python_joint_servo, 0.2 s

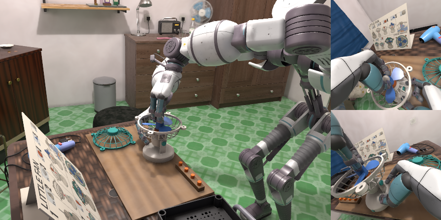R joints 105 52 -88 106 42 -18 102, 801 -41 772, 5 84 -54, 100 -5 1, 27, tips 23 25 153, 22 91 155, 9 54 90. L joints 149 18 -115 96 78 -89 121, 804 5 895, -1 0 -100, -71 -70 0, 17, tips 22 -39 153, 34 -75 154, 9 -77 154. Torso joints 276. Base. Camera 1246 836 1338, -45 -80 -40, -88 47 5
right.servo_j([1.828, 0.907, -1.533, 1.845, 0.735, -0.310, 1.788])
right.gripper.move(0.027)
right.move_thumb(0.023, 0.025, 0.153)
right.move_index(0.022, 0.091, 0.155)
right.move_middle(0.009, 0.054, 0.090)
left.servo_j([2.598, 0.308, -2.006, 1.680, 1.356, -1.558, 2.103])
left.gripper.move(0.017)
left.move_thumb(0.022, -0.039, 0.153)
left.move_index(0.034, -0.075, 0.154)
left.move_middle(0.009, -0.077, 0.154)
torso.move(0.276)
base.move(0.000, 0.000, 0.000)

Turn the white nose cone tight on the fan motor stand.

right.servo_j([1.829, 0.900, -1.544, 1.837, 0.743, -0.310, 1.785])
right.gripper.move(0.025)
right.move_thumb(0.021, 0.026, 0.154)
right.move_index(0.022, 0.089, 0.155)
right.move_middle(0.009, 0.055, 0.089)
left.servo_j([2.605, 0.421, -2.009, 1.792, 1.217, -1.315, 1.774])
left.gripper.move(0.002)
left.move_thumb(0.021, -0.044, 0.152)
left.move_middle(0.009, -0.076, 0.154)
torso.move(0.277)
